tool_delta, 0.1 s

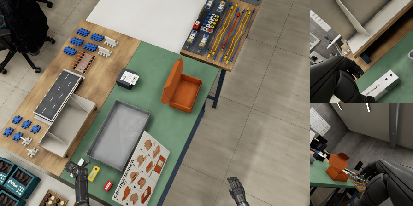R 277 1641 246, -27 69 67, -10 -71 70, 66, tips 13 0 105, 18 79 105, 3 79 105, -11 79 102, -23 80 90. L -654 1798 398, -10 99 10, 86 13 -49, 50, tips 13 -8 104, 17 -70 105, 4 -70 106, -10 -71 102, -23 -73 91. Base. Camera 1853, -7 91 42, 100 8 0

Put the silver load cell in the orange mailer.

R500500500500500500499t500500500i500499500m500500500r500501500l500499500 L500499500500500500499t500500500m500499499r500500500l500500500 B500500500
